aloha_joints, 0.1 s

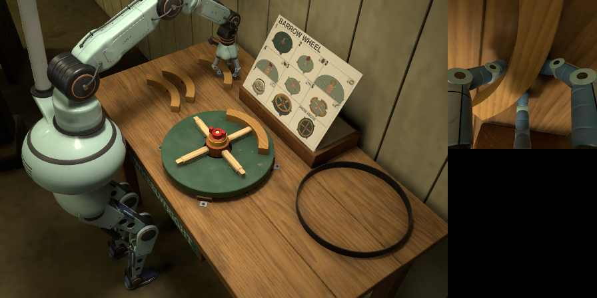R joints -11 59 63 -1 51 24, 618 124 20, 0 0 -100, 98 -21 0, 44, tips 0 -30 147, 26 15 146, -26 15 147. Torso joints 292. Base. Camera -242 -1194 1207, 37 58 -73, 84 -54 0
[-0.189, 1.027, 1.107, -0.024, 0.889, 0.416, 0.31, 0.000, -0.030, 0.147, 0.026, 0.015, 0.146, -0.026, 0.015, 0.147, 0.292, 0.000, 0.000, 0.000]

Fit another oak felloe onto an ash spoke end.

[-0.189, 1.027, 1.107, -0.024, 0.889, 0.416, 0.13, 0.000, -0.018, 0.143, 0.012, 0.006, 0.141, -0.013, 0.007, 0.142, 0.292, 0.000, 0.000, 0.000]
